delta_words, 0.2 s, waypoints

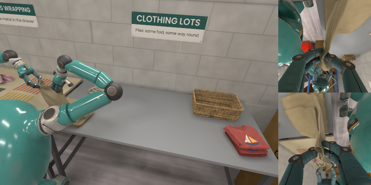R -474 520 853, -44 87 24, -36 7 -93, 0, tips 0 -15 145, 12 1 146, -12 0 146. L -615 523 908, 67 70 -24, 35 -1 94, 0, tips 0 5 145, 12 -11 147, -12 -12 146. Base. Camera 828, 2 52 85, 100 -4 0

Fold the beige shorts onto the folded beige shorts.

R left 2 down 9 near 5 tipnear 1t500527486i500479488m500480488 L left 3 down 9 near 6 tipnear 1 tipleft 1t500476485i500522489m500520491 B500500500
